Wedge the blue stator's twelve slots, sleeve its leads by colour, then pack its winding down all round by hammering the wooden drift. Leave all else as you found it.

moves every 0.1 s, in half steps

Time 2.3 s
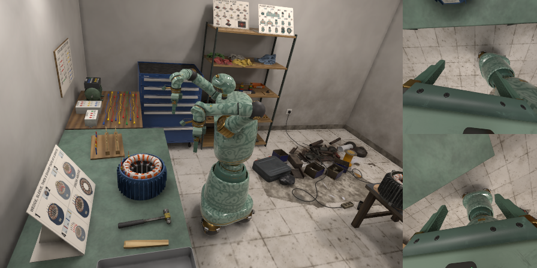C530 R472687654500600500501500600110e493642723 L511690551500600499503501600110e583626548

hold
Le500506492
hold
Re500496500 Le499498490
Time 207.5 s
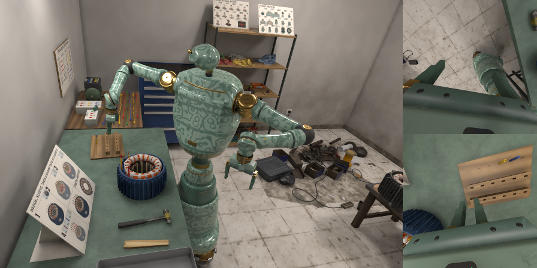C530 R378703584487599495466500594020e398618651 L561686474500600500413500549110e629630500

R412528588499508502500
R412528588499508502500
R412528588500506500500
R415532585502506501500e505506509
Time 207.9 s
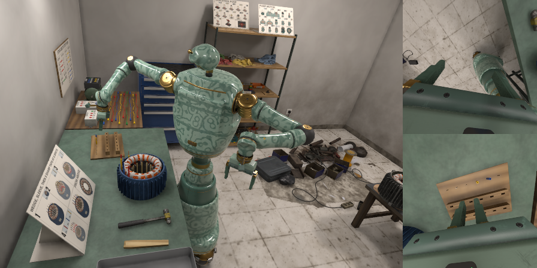C530 R359710603487599496471500596020e401613655 L561686474500600500413500549110e629630500

R423544578
R435560564499502502500
R461570540
R485566515
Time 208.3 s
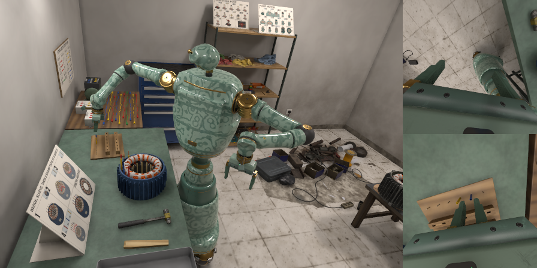C530 R348723615486599495473501596020e399619652 L561686474500600500413500549110e629630500

R499540502
hold
hold
hold
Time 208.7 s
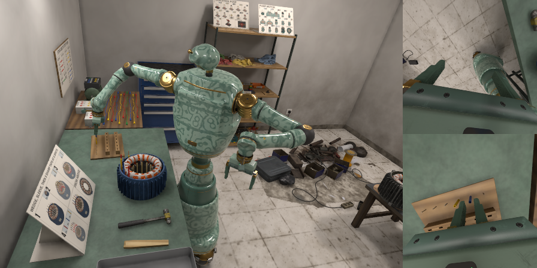C530 R348726615486599496473500596020e398622651 L561686474500600500413500549110e629630500

R500500500
hold
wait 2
R498514499
R498528499502500501500
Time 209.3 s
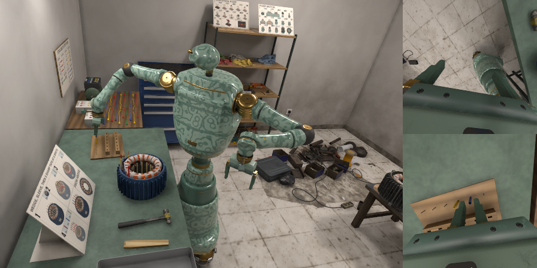C530 R348728615486599496473500596020e397622650 L561686474500600500413500549110e629630500

R498532499
R500526500
R502516501
hold
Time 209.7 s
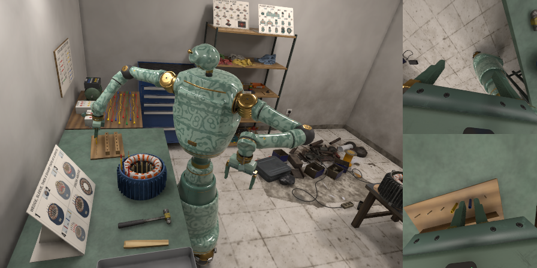C530 R348733615486599496473500596020e396626648 L561686474500600500413500549110e629630500

hold
hold
R500498500500500500480
hold
hold
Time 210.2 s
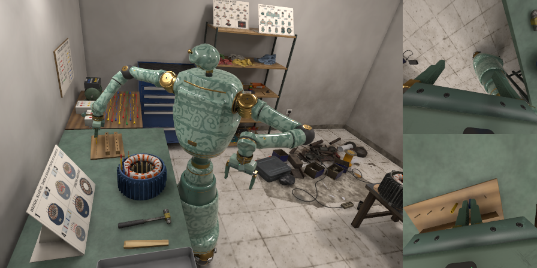C530 R348733615486599496473499596006e396626648 L561686474500600500413500549110e629630500

hold
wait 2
R500490500
R500478500
R502466501
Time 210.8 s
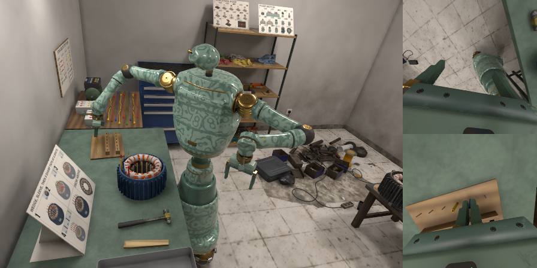C530 R347730615485599496473499596006e397625648 L561686474500600500413500549110e629630500

R503454499
R511432490
R526418476499498497500
R549422452499496497500
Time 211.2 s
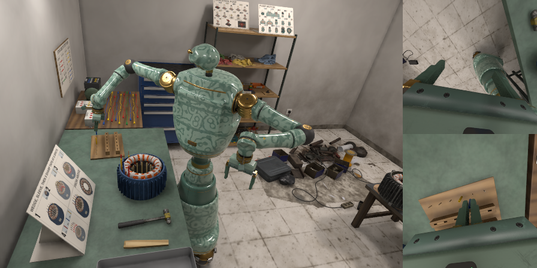C530 R350717612485599496472500596006e400617654 L561686474500600500413500549110e629630500

R571438431501492498500
R583454418500488500500
R588462414500488500500e501504503
R589464415501488498500
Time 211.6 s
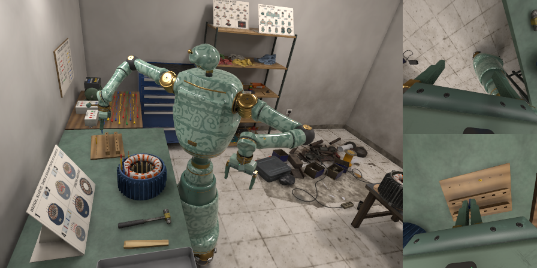C530 R366706596485599495466499594006e401614655 L561686474500600500413500549110e629630500

R588462412499486497500
R590464413499486497500
R589464415501486498500
R588464414500486500500
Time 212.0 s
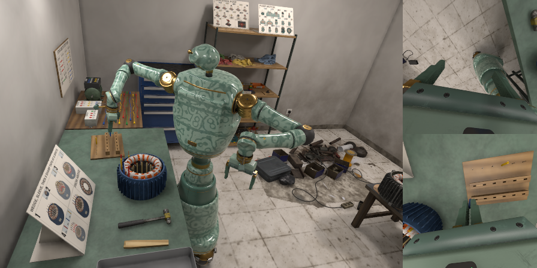C530 R385697578487599494456500590006e398619650 L561686474500600500413500549110e629630500

R586464413500486500500
R586464413500486500500
R584464412501488498500e471560402
R579468408501488498500
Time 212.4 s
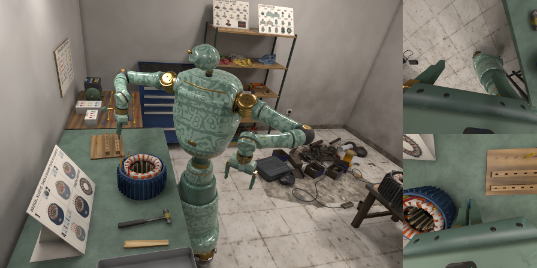C530 R404690559487599493448500585006e391632633 L561685474500600500413500549110e629630500

R570472399500488500500
R556482391500492500500
R541490389498496499500
R525506406
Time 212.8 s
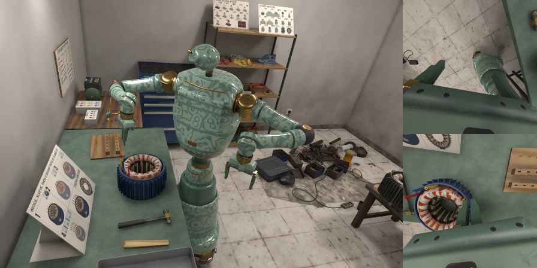C530 R416685536488599492443500582006e390640605 L561686474500600500413500549110e629630500

R514518432497498501500
R506514466
hold
hold
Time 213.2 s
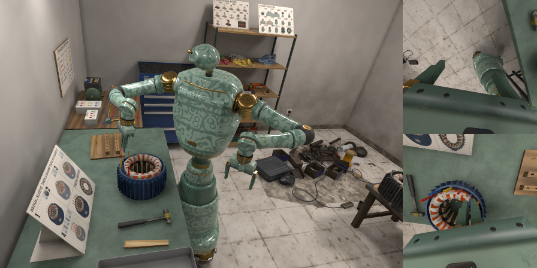C530 R419688527488599491442500581006e392643596 L561686474500600500413500549110e629630500

R499500502
hold
hold
R499500502
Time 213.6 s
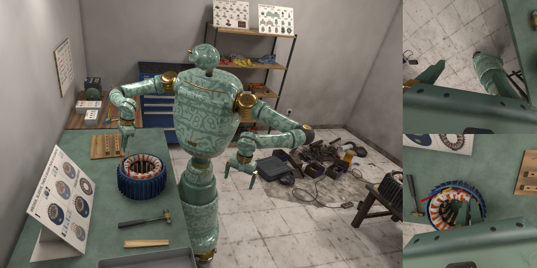C530 R419688527488599491442500582006e392643596 L561686474500600500413500549110e629630500

R499500502
hold
hold
R497508501
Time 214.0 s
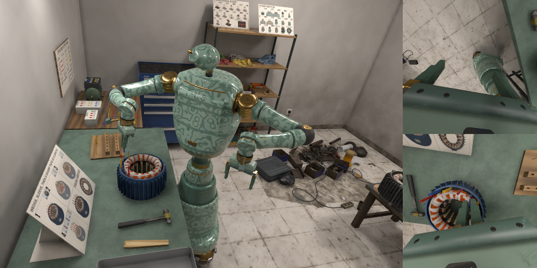C530 R418688527488599491442500582006e392643596 L561686474500600500413500549110e629630500

R497516501
R497518501
R500518500
R500522500
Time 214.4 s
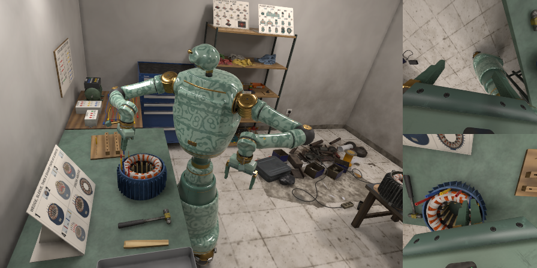C530 R418692527488599491442500582006e392645596 L561686474500600500413500549110e629630500

R502528501
R501530503501500503500
R499528502
R500516500500500500500
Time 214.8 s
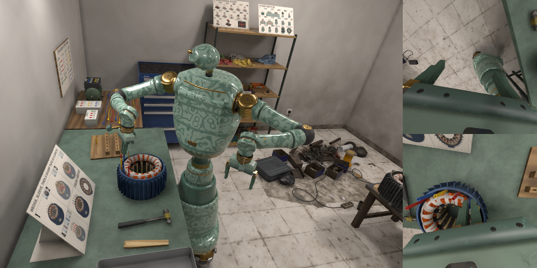C530 R418698527487599492442499582006e393649597 L561686474500600500413500549110e629630500

hold
hold
R502502501500500500514
hold
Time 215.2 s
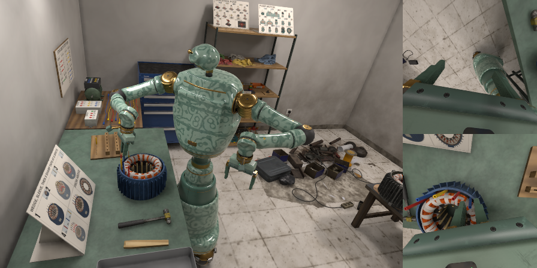C530 R418698527487599492442499582020e393649597 L561686474500600500413500549110e629630500

hold
R499498502
hold
hold
hold
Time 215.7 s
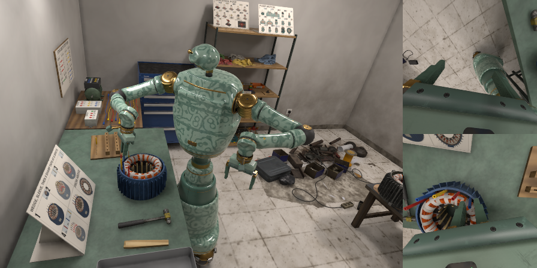C530 R418698527487599492442499582020e393649597 L561686474500600500413500549110e629630500

R500478500
R500456504
R501452522
R499462548500502500500
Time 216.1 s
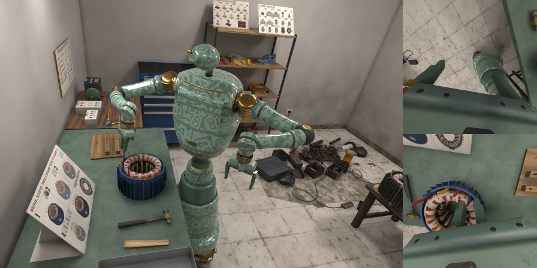C530 R418691529487599491442500582020e392645598 L561686474500600500413500549110e629630500

R487484575500504500500
R469504596500506500500
R447518601501508498500
R430526596501510498500
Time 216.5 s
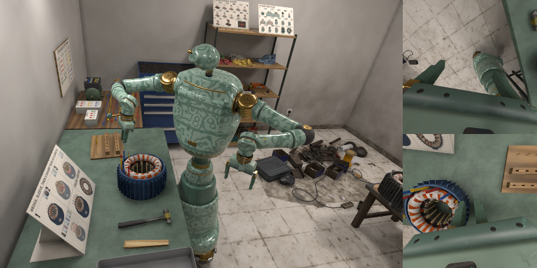C530 R412691547487599492446500584020e389639618 L561686474500600500413500549110e629630500

R420530589500510500500
R415530585500510500500
R413530584502510501500
R411530584502510501500
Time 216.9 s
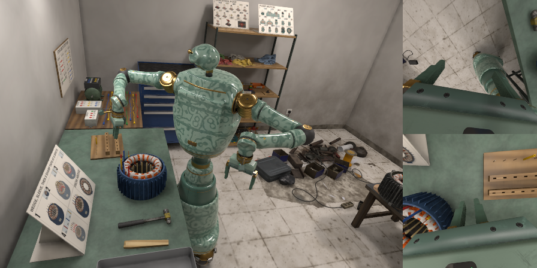C530 R393698566487599493452500588020e393628640 L561686474500600500413500549110e629630500

R412530582500510500500
R412530582500510500500
R413532584500510500500
R413532584500510500500
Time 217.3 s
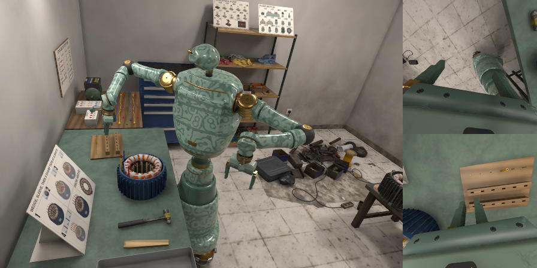C530 R375705583487599494459500591020e398618650 L561686474500600500413500549110e629630500

R412530582499510502500
R415532581499508502500
R422546573500506500500
R437562560500504500500
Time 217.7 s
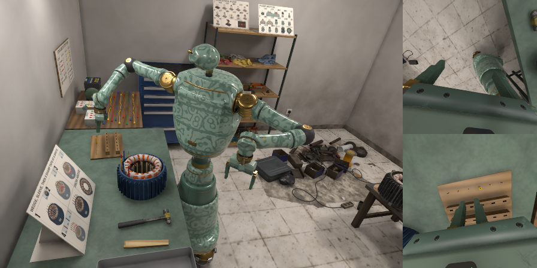C530 R356713600487599495464500593020e399617652 L561686474500600500413500549110e629630500

R461570535
R485566515
R499540502
hold
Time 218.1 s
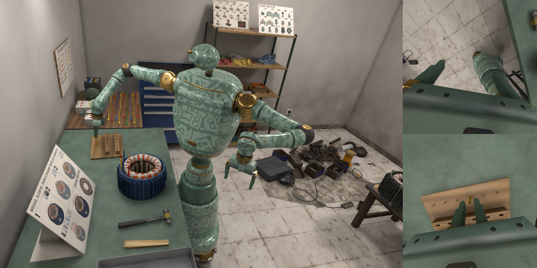C530 R351726605487599495465500594020e396623648 L561686474500600500413500549110e629630500

R503500499
hold
hold
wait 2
R501500498
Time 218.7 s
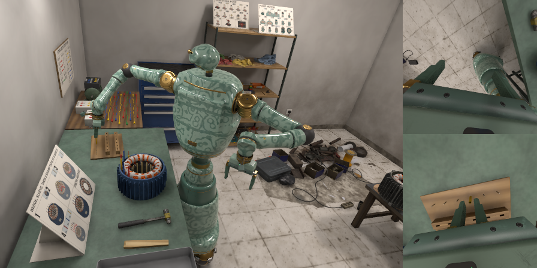C530 R351726605486599495465500594020e396623648 L561686474500600500413500549110e629630500

hold
hold
hold
R500512500
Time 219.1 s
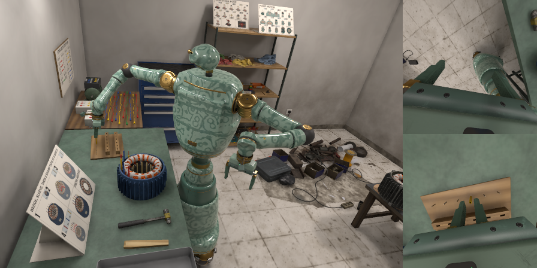C530 R351726605487599495465500594020e396623648 L561686474500600500413500549110e629630500

R500526500
R500530500499500502500
R499526502
hold
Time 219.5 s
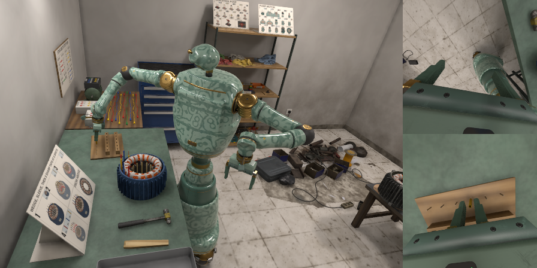C530 R351732605486599494465500594020e396627646 L561686474500600500413500549110e629630500

R500504500
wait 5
R499498502
hold
hold
hold
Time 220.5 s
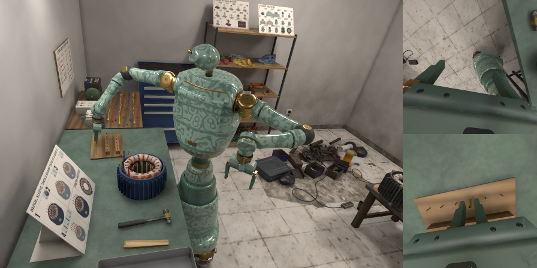C530 R351733605486599494465500594020e395627646 L561686474500600500413500549110e629630500

R500500500500500500480
hold
hold
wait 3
R502490501
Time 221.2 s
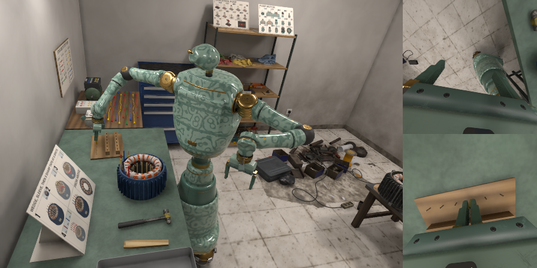C530 R351733605486599494465500594006e395627646 L561686474500600500413500549110e629630500

R502478501
R500466500
R503454499
R512432492
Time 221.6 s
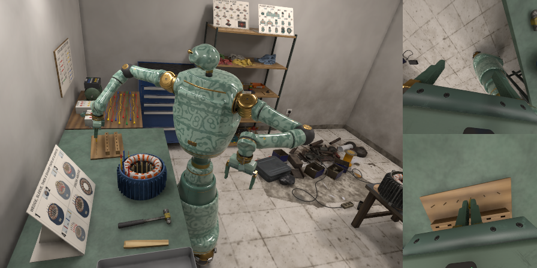C530 R351726605486599495465500594006e397623648 L561686474500600500413500549110e629630500

R526414476
R550420454501496498500
R572438435501492498500
R584450421501490498500
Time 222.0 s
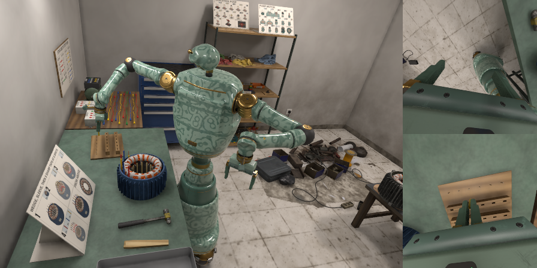C530 R359711598486599494463500593006e399615652 L561686474500600500413500549110e629630500

R590456417501488498500
R590460417501488498500
R590460417500490500500
R590460417498490499500
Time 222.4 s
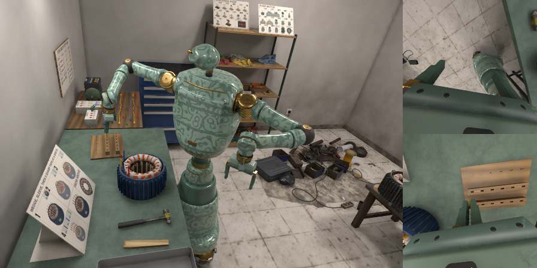C530 R380700579486599494455499589006e397618649 L561686474500600500413500549110e629630500

R590460419499488497500
R588460418501488498500
R588460418500488500500e474564419
R589464416500490500500e476560400
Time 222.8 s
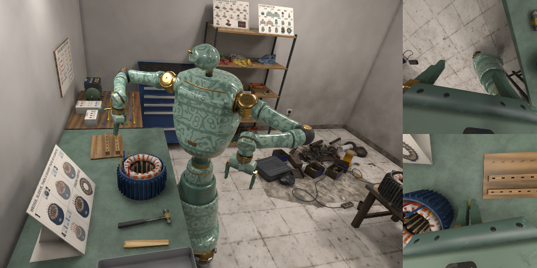C530 R399692561487599492448500585006e392631637 L561686474500600500413500549110e629630500

R587464416500490500500
R584472412501492498500
R576480411
R559500425500498500500
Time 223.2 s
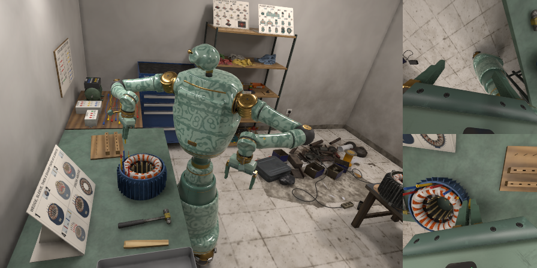C530 R417685542488599492443500582006e389641611 L561686474500600500413500549110e629630500

R538516447
R520516474
hold
hold
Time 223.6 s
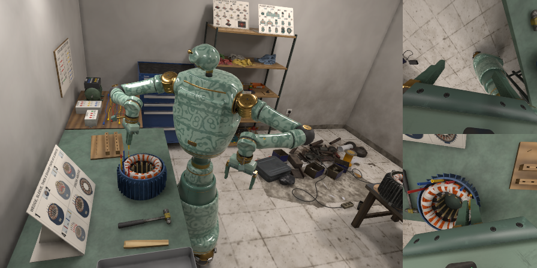C530 R422688535488599492443500582006e391644601 L561686474500600500413500549110e629630500

hold
R500500500
hold
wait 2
R498506499
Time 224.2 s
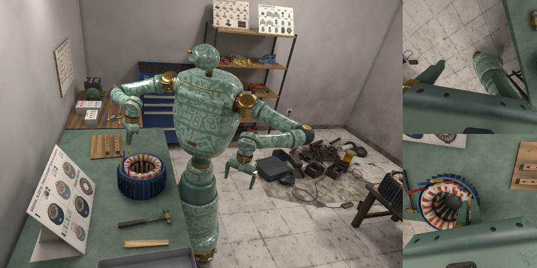C530 R422688535488599492443500582006e391644601 L561686474500600500413500549110e629630500

R496510498
R498510499
R500506500
R500508500
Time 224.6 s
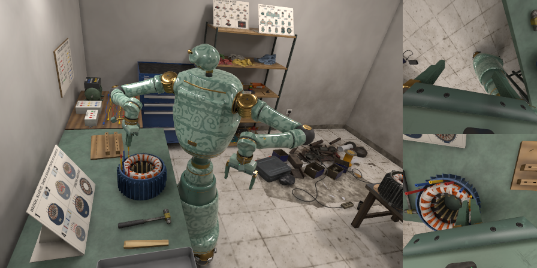C530 R422690535488599492443500582006e391645601 L561686474500600500413500549110e629630500

R500514500
R499522502499500502500
R499528502
R502530501
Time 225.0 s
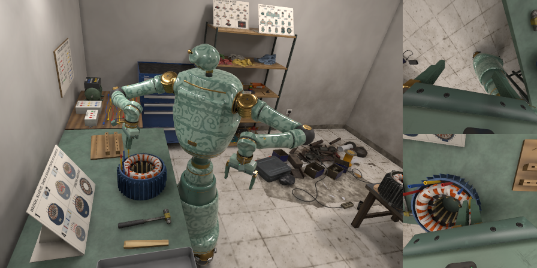C530 R422695535487599492443500582006e392647602 L561686474500600500413500549110e629630500

R502528501
R500518500
hold
hold
hold
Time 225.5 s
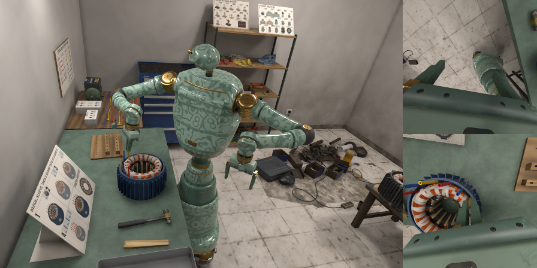C530 R422698535487599491443500582006e393649602 L561686474500600500413500549110e629630500

R500502500500500500514
hold
hold
hold
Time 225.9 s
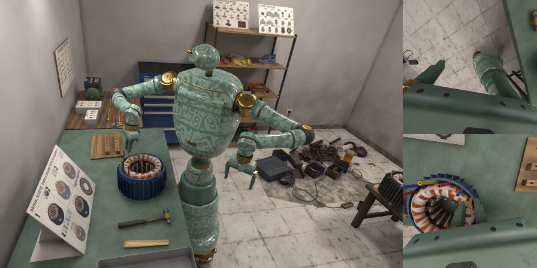C530 R422698535487599491443500582020e393650602 L561686474500600500413500549110e629630500

hold
hold
hold
R500478500498500499520 L493518517514488493460
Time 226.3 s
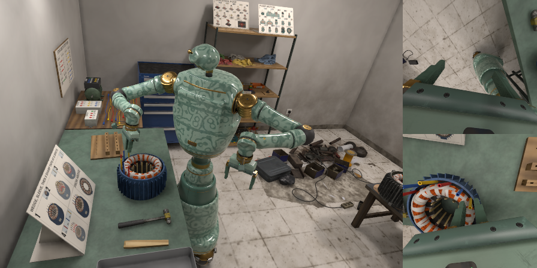C530 R422698535487599491443500582020e393650602 L561686474500600500413500549110e629630500

R503454499e496484494 L486538533528474486460
R511428494500498500500 L482548540539464484465
R530414487502494501500 L481546544544458484500
R557416475503484499500 L480542541542462488500
